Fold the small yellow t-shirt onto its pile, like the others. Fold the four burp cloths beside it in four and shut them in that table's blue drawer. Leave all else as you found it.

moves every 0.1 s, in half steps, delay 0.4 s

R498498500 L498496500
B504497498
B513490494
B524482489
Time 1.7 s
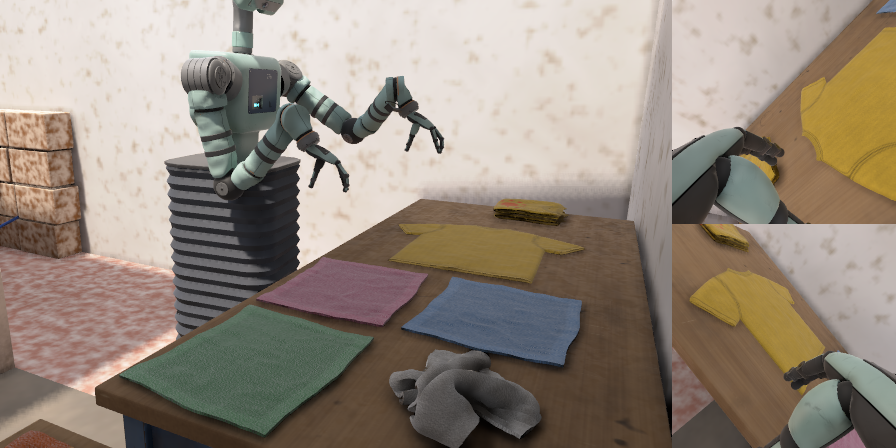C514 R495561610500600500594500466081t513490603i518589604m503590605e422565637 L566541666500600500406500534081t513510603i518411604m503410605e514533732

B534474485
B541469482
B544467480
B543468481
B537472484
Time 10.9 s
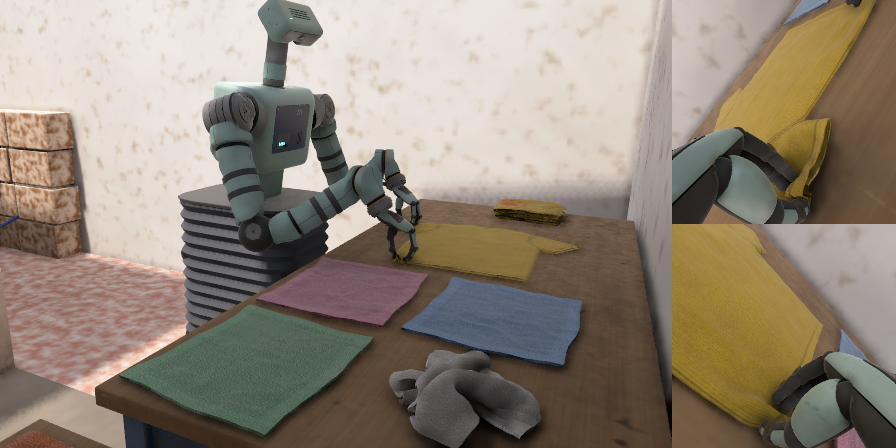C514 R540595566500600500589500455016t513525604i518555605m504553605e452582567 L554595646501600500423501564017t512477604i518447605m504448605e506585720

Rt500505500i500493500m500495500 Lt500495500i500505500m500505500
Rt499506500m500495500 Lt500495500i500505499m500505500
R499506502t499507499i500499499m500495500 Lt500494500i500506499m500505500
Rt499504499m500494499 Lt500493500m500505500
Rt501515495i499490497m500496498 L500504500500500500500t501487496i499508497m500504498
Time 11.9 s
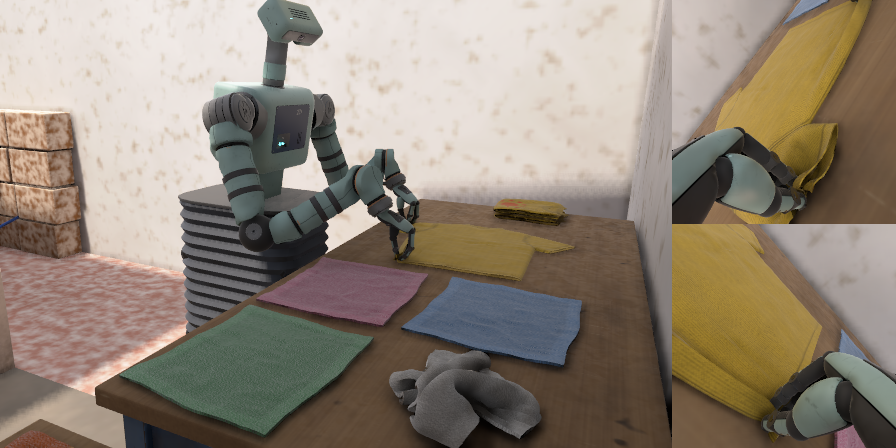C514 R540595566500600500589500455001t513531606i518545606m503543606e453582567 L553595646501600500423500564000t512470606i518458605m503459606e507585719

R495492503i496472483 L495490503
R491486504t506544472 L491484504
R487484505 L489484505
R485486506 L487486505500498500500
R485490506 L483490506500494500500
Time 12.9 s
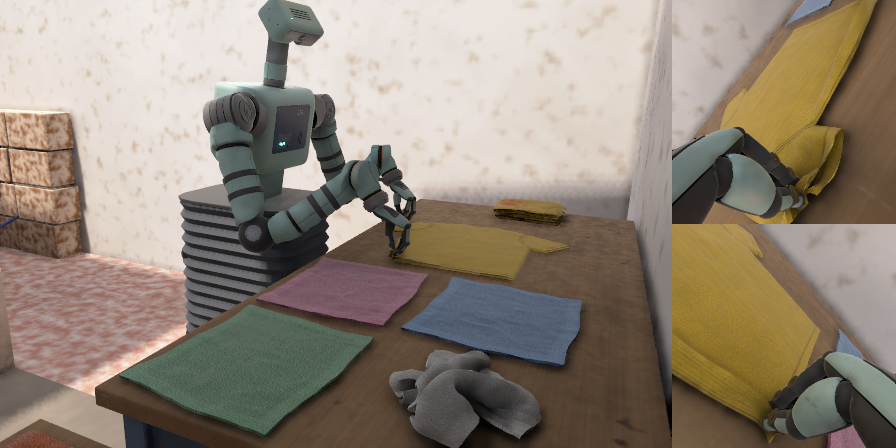C514 R537592568500600500590500455000t513531606i518543606m503542605e451583569 L551592647500600500421500562000t512469605i518459605m503460605e505585719

hold
hold
hold
R498496500
R496494501
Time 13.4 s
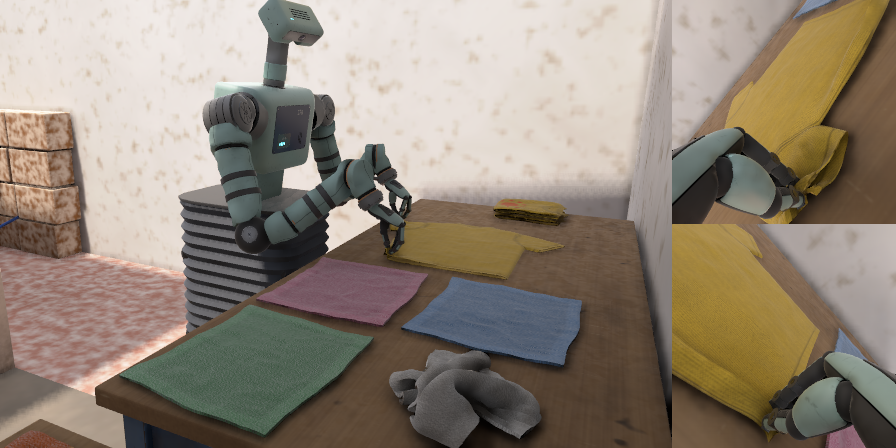C514 R534592569499600500589501455000t513531606i518543606m503542605e449584569 L548591649500600500417500556000t512469605i518459605m503460605e501587718

hold
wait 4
B494500500
B480500500
B465500501
Rm502486491 B455500501
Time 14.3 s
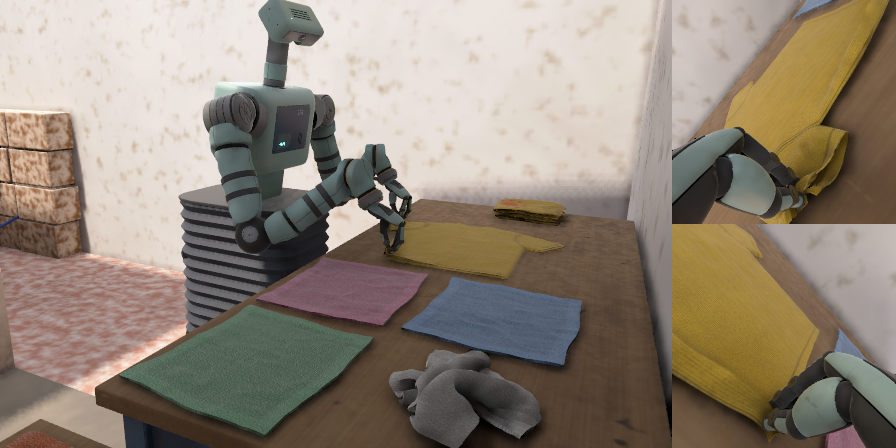C514 R534591569499600500590501455000t513531606i518543606m503542605e450584570 L548591649500600500418500557000t512469605i518459605m503460605e501587718

B452500501
B458500500
B471500500
B488500500
hold
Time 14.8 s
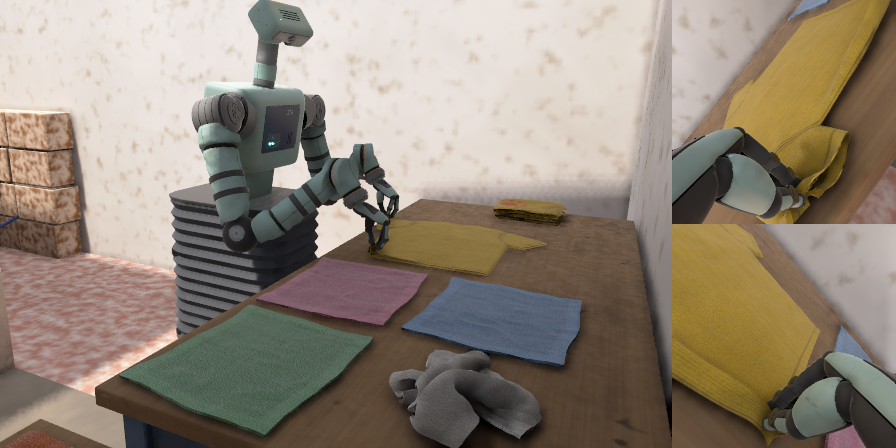C514 R522591575499600500590501456000t513531606i518543606m503542605e437584576 L536591655500600500417500556000t512469605i518459605m503460605e488587724

hold
hold
hold
hold
hold
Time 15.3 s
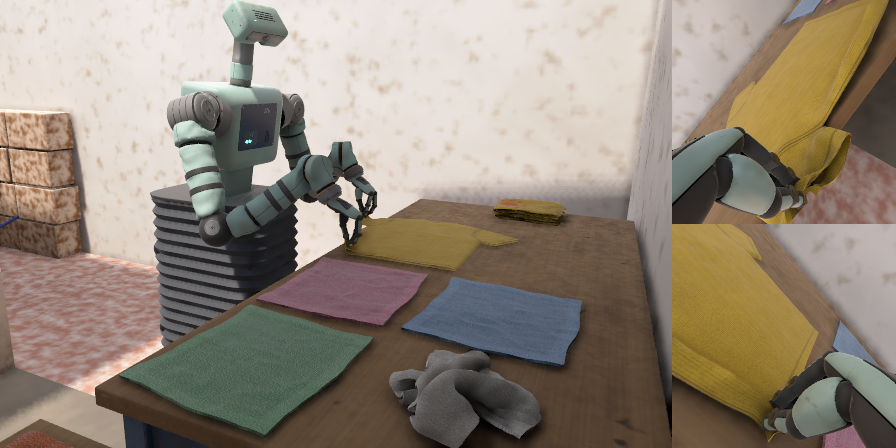C514 R510591581499600500590500456000t513531606i518543606m503542605e426584581 L524591661501600500417500556000t512469605i518459605m503460605e477587730

hold
hold
hold
hold
hold
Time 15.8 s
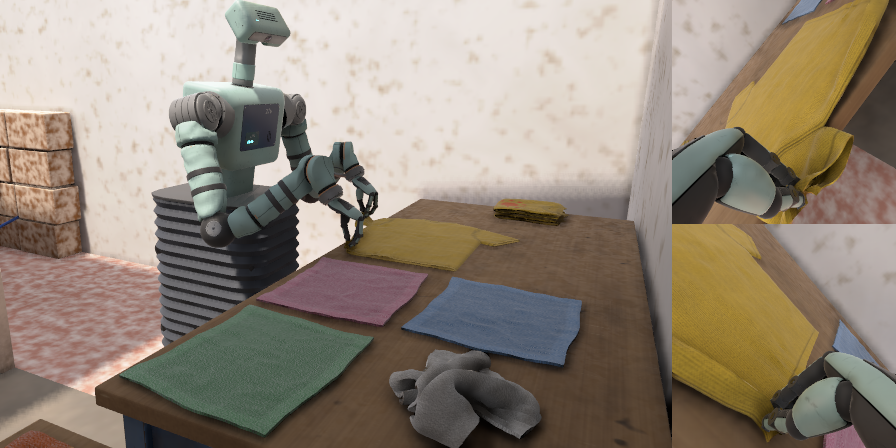C514 R510591581500600500590500456000t513531606i518543606m503542605e426584581 L524591661501600500417500556000t512469605i518459605m503460605e477587730

hold
hold
hold
hold
hold
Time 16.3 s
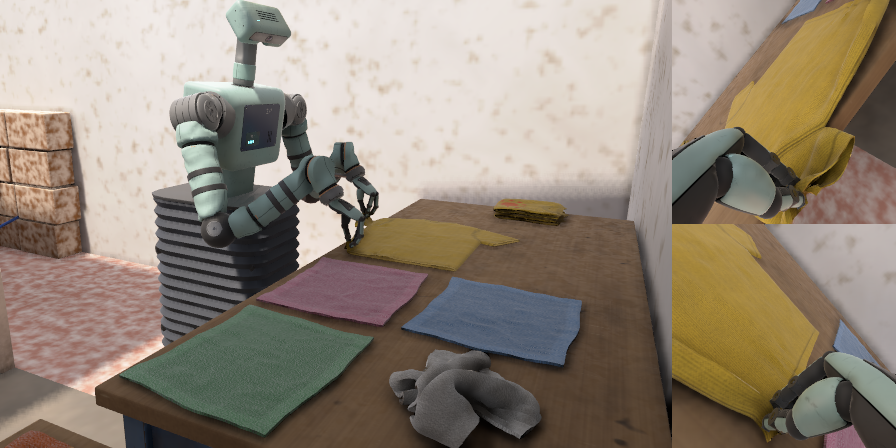C514 R510591581499600500590501456000t513531605i518543606m503542605e426584581 L524591660500600500417500556000t512469605i518459605m503460605e477587730

Rt506543473
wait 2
R500494500500500502500 L500488500
R500492500501500504500 L502478500
R500490500503500503500 L505470497502498501500
R500488500503500505500 L507464496503498503500
R501488498504500507500e521494501 L511462493503498503500
R501488498504500507500e521490493 L516464492
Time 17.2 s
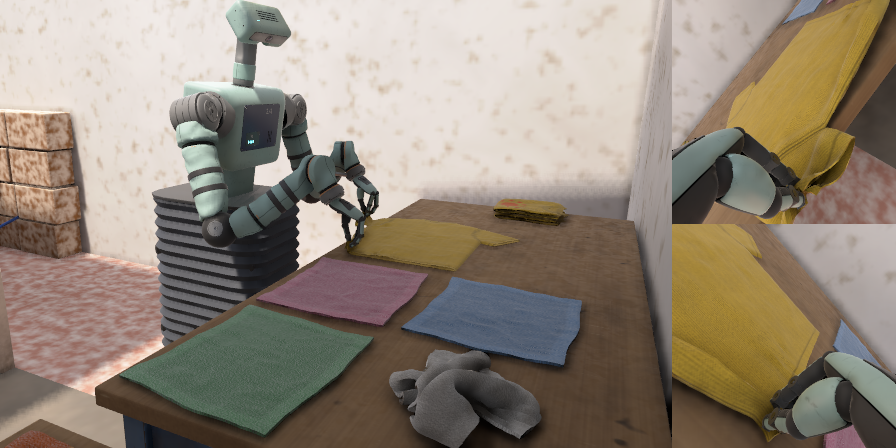C514 R511591581498600500590502456000t513532605i518543606m503542605e427584581 L524590660500600500417500556000t512469605i518459605m503460605e478587729

R504490499502500508500e520490489 L518466489500498502500e534490464
R504490499502500508500e520490489 L520468489501498504500e547484476
R504488499504500507500 L522470490503498503500e554480484
R504488499504500507500 L524470490502498501500e552478487
R504490499504500507500e520490497 L524470488502498501500e544480479
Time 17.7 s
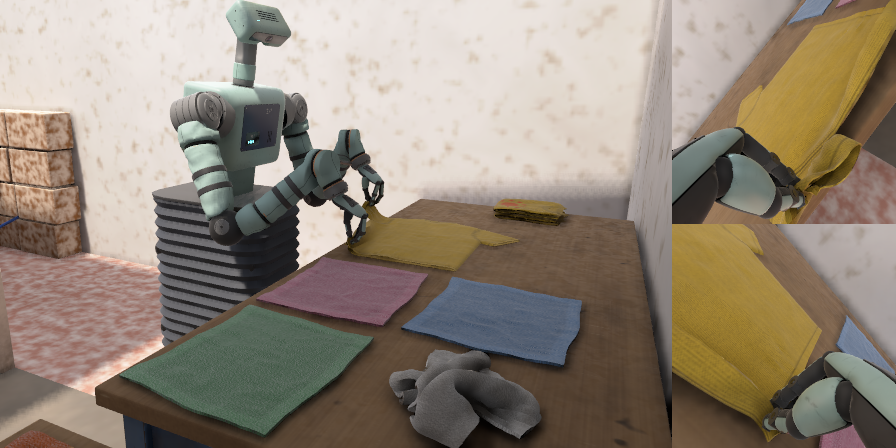C514 R511588580492600504589509456000t513532605i518543606m503542605e431583582 L528581658498600502417497555000t512469605i518459605m503460605e482587718

R503490497504500507500e518488489 L522470488501498504500e543476481
R503490497504500507500e518488489 L522470488501498504500e550470494
R503490497504500507500e518488489 L524470488e557464504
R506490499503500505500 L524470490502498501500e558460510
R504490499503500505500 L524472490e556456510
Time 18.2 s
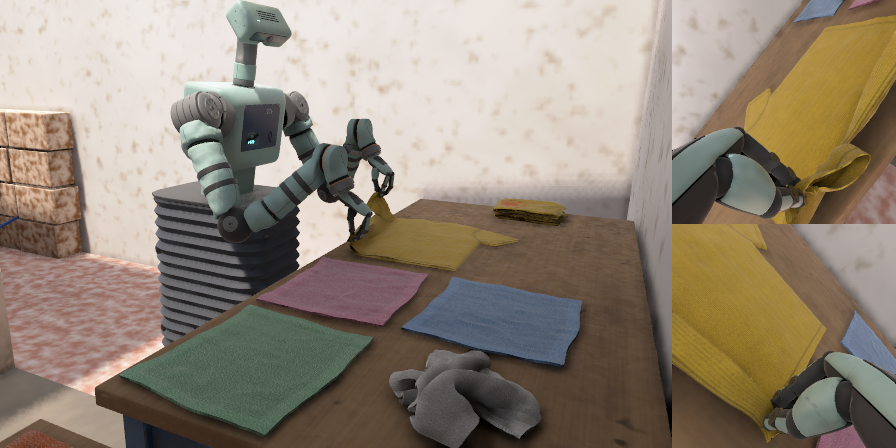C514 R513586580485599507588517456000t513532605i519543606m503543605e436580581 L535573655494600504416493553000t512469605i518459605m503460605e494582712

R503490497502500508500e518490498 L526476487500498502500e550458508
R505492497502500508500e518486489 L527480485501498504500e545460505
R505494497504500507500e514486484 L529482484501498504500e537462501
R505494497503500505500e513486484 L531486484e531466500
R503496497503500505500e512488491 L531492484500498502500e526472497
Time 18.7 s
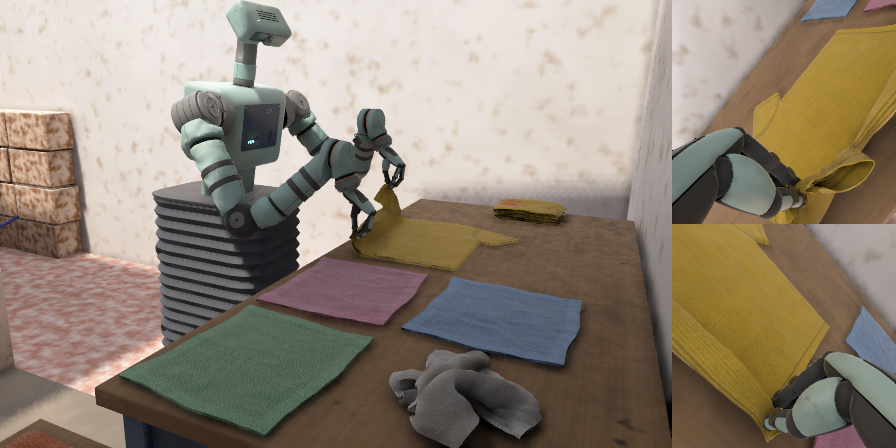C514 R514584579479597511587524457000t513532605i519543606m503543605e441577580 L542567652492600506415490552000t512469605i518459605m503460605e510572713

R503496497503500505500 L531496486500498502500e515482488
R505498497503500505500 L529502484500500502500
R505500497504500507500 L529506484500498502500
R504502499504500507500 L529512484500498502500
R504502499501500506500 L528516487500498502500
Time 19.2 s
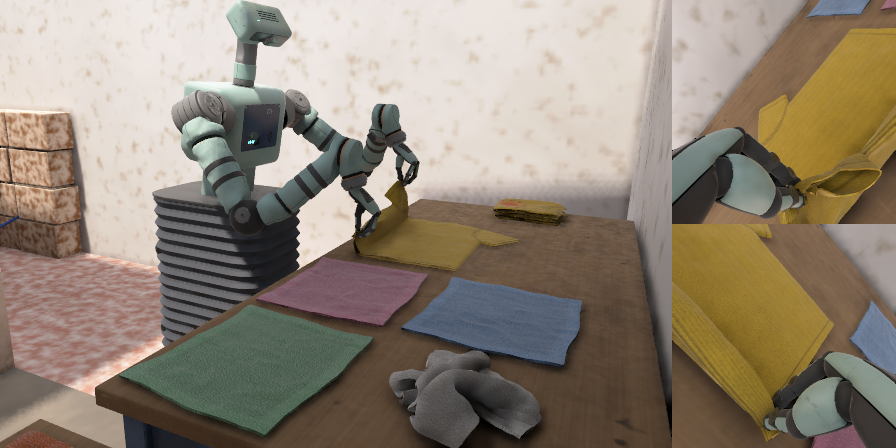C514 R516584578472595514585531458000t513532605i519543606m503543606e445574577 L551564647489599507414487550000t512469605i518459605m503460605e520562714

R503502497501500506500 L526518487500498502500
R503502497504500507500 L524520488500498502500
R503504497504500507500 L522522488502498501500
R504504499504500507500 L522522488502498501500
R504502499504500507500 L522522488500498502500
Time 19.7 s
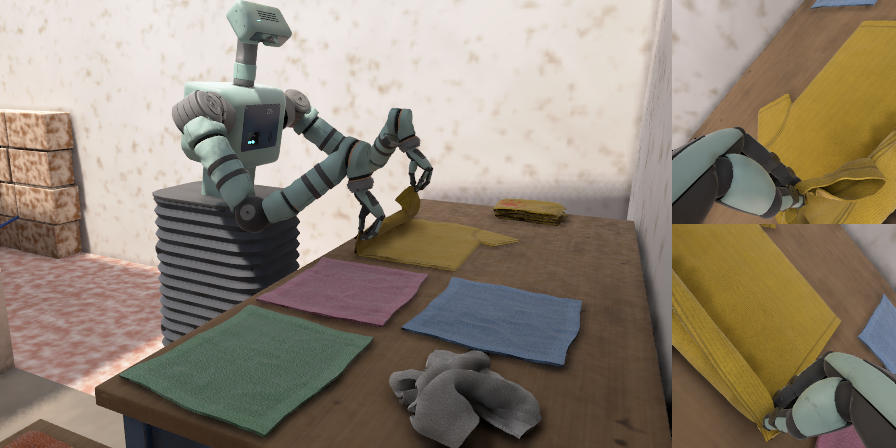C514 R517585577467593516583537459000t513532605i519543606m503543605e448572577 L559567643486599508414484548000t512469605i518459605m503460605e521560709

R503504497504500507500e509486487 L522522488500498502500
R502504500503500505500e508484482 L522522490500498502500
R501504498503502505500e508484483 L522522490500498502500
R502504500504502507500e511484485 L522524488500498502500
R501504498504500507500 L520526489500498502500
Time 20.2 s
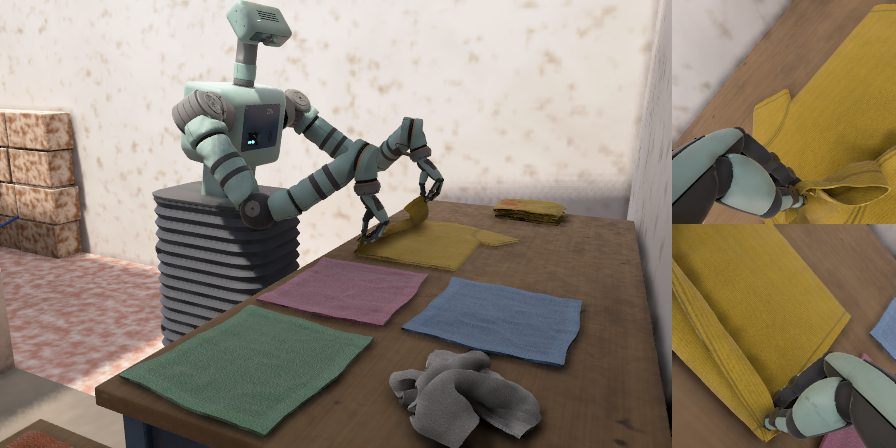C514 R519587577459589520580546461000t513532605i519543606m503543606e451570577 L567575639482598510414480546000t512469605i518459605m503460605e521559705

R502506500503500505500e510486489 L516528492502498501500
R502504500503500505500e509484487 L513528495502500501500
R500504498501500506500 L507526496500500502500
R500504500503500505500 L503524497500498502500
R500502502503500503500 L502520500
